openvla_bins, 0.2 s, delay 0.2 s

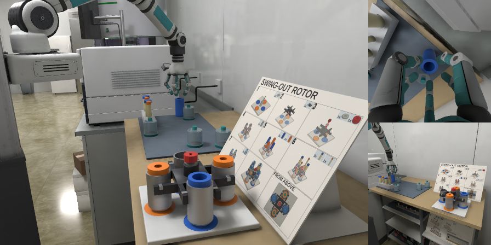R -25 -152 1466, 3 96 26, 100 -2 -6, 56, tips 0 -36 146, 34 -11 147, 21 29 146, -21 29 147, -34 -11 147. Base. Camera 376, -3 -96 -27

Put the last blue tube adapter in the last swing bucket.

128 137 130 128 128 128 89 128 128 128 128 128 128 128 128 128 128 127 128 129 128 128 128 128 128
